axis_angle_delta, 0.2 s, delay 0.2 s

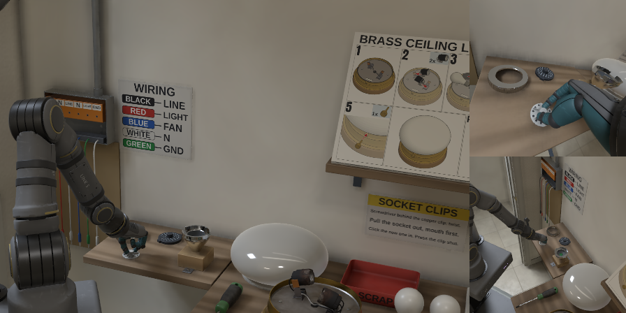R 276 358 17, -7 38 -92, 98 18 0, 3, tips 13 28 104, 13 51 105, 6 37 58. Base. Camera 89 -1191 800, 27 91 -32, 96 -27 3

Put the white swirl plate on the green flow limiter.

position: 0.4 -0.2 1.2; rotation: -0.26 -0.05 -0.96 2.1; gripper: 0.0; thumb: 0.0 0.6 -0.2; index: 0.1 -0.6 -0.2; middle: 0.0 0.0 -0.2
